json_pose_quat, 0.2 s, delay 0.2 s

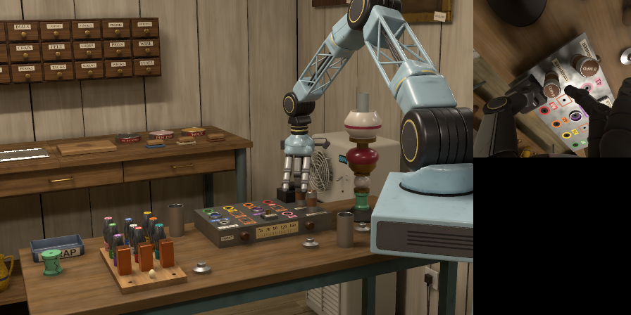R 514 -623 137, -1 0 -100, -9 100 0, 47, tips 0 -36 176, 30 125 157, 0 34 178, -30 125 157. Base. Camera 44 1346 669, 33 -92 -21, -94 -33 -3
{"arm": {"position": [0.514, -0.623, 0.137], "rotation": [0.006, 0.046, -0.999, 0.000], "gripper": 0.047, "thumb": [0.000, -0.036, 0.176], "index": [0.030, 0.125, 0.157], "middle": [0.000, 0.034, 0.178], "ring": [-0.030, 0.125, 0.157]}, "base": [0.000, 0.000, 0.000]}

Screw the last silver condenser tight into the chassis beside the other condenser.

{"arm": {"position": [0.514, -0.623, 0.136], "rotation": [0.007, 0.278, -0.961, 0.000], "index": [0.030, 0.125, 0.156]}}
